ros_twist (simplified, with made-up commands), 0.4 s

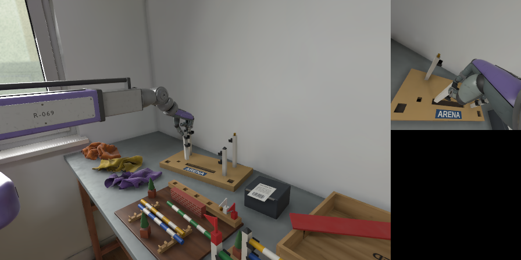R 791 -56 189, 13 6 -99, 93 -35 10, 0, tips 16 37 122, 17 61 122, 7 32 70, -8 28 65, -17 31 57. Base. Camera 26 -688 512, 76 57 -30, 59 -81 -4

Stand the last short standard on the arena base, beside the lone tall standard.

twist: {linear: {x: 0.013, y: 0.107, z: -0.021}, angular: {x: 0.03, y: 0.00, z: 0.60}}
gripper: {position: 0.000}
thumb: {thumb_x: 0.000, thumb_y: 0.000, thumb_z: 0.000}
index: {index_x: 0.000, index_y: 0.000, index_z: 0.000}
middle: {middle_x: 0.000, middle_y: 0.000, middle_z: 0.000}
ring: {ring_x: 0.000, ring_y: 0.000, ring_z: 0.000}
little: {little_x: 0.000, little_y: 0.000, little_z: 0.000}
cmd_vel: {linear: {x: 0.000, y: 0.000}, angular: {z: 0.000}}
